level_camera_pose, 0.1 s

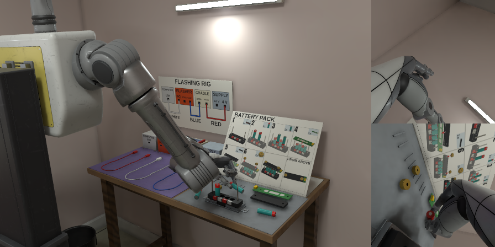R 150 610 1265, 48 71 -52, 73 0 68, 5, tips 16 35 134, 17 64 135, 7 48 72, -11 44 63. L -432 54 1622, 92 -17 35, 39 36 -84, 104, tips 9 10 133, 25 -112 135, 7 -113 135, -11 -113 131. Base. Camera 662, -2 27 96, 100 6 0
R537652566548571448573500568005t500500500i500500500m500500500r500500500 L392514655592483535539536416104t500500500i500500500m500500500r500500500 B500500500

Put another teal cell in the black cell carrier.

R537647563539585465567500574000t501517495i503484494m500500497r500500498 L392513655592483536539536416104
